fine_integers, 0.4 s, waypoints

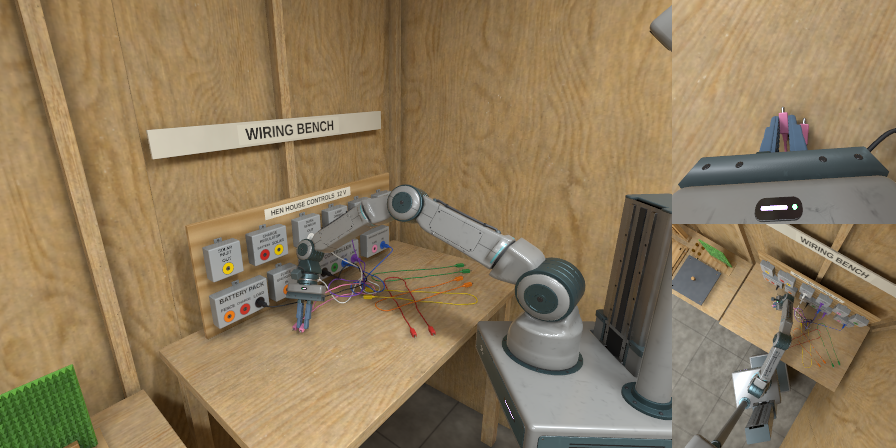R 658 -201 25, 9 49 -87, 98 -17 1, 12. Base. Camera 445 765 658, 9 -95 -31, -100 -8 -5
65753,-20086,2533,-21063,-17731,-5720,1171,0,0,0

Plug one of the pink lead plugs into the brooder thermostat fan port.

54609,-25656,9463,-22814,-15920,-6085,0,5,0,-4
